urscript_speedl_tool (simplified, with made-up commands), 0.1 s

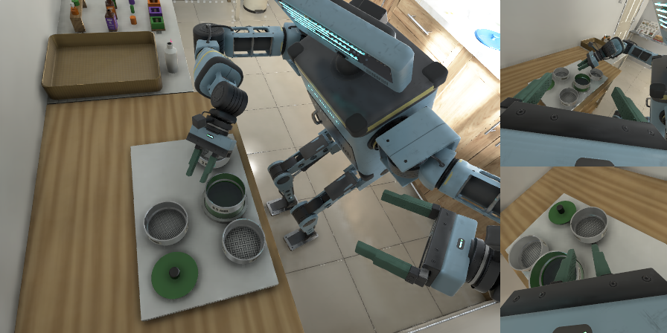R -56 639 401, -33 66 -68, -90 0 43, 30. L 258 405 188, -77 32 55, 60 5 80, 110. Camera 771, 10 82 56, 99 -13 0

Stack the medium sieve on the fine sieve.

right: speedl(in_tool([0.084, 0.135, 0.160, -0.01, 0.09, 0.01]), a=5)
right: rq_move(186)
left: speedl(in_tool([0.000, 0.000, 0.000, 0.00, 0.00, 0.00]), a=5)
left: rq_move(0)
